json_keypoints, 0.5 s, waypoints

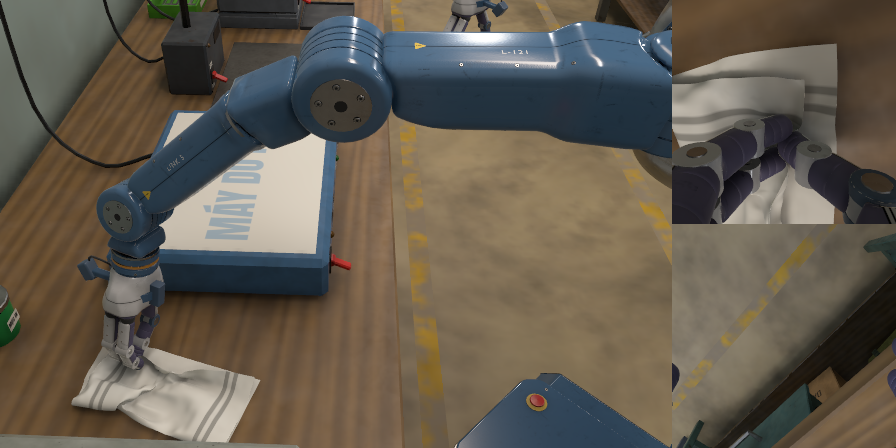R 658 -225 942, 0 0 -100, 0 100 0, 126, tips 0 -75 146, 12 74 147, -12 74 147. L 518 666 824, -4 25 -97, 41 -88 -25, 0, tips 0 5 147, 12 -3 148, -12 -5 148. Camera -88 850 1549, 55 -52 -65, -68 -73 1
{"right": {"points": [659.0, -224.7, 1061.9, 658.5, -297.8, 941.9, 658.5, -151.7, 941.9], "thumb": [0.0, -74.9, 145.6], "index": [11.5, 73.6, 146.7], "middle": [-11.5, 73.6, 146.7]}, "left": {"points": [522.9, 635.5, 940.1, 521.7, 657.0, 821.6, 513.5, 674.6, 826.6], "thumb": [0.0, 5.0, 146.7], "index": [11.5, -3.1, 147.9], "middle": [-11.5, -5.2, 148.0]}}

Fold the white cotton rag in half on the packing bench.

{"right": {"points": [659.0, -225.1, 1061.9, 658.8, -298.2, 941.9, 658.8, -152.1, 941.9]}, "left": {"points": [554.9, 609.4, 932.8, 545.9, 654.2, 821.4, 536.2, 669.4, 830.1], "thumb": [0.0, -1.8, 143.9], "index": [11.5, 2.9, 145.3], "middle": [-11.5, 1.1, 145.1]}}
